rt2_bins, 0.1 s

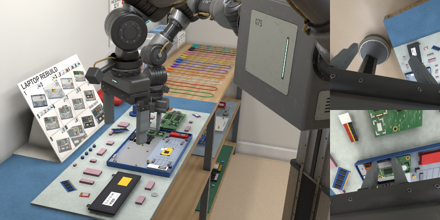R 243 -584 37, 0 0 -100, -82 57 0, 29. L 531 124 371, 0 0 -100, 34 -94 0, 110. Base. Camera 742 982 766, -31 -88 -37, -95 31 4

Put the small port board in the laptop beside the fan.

0 128 128 128 128 128 128 153 128 128 128 128 128 128 0 128 128 128
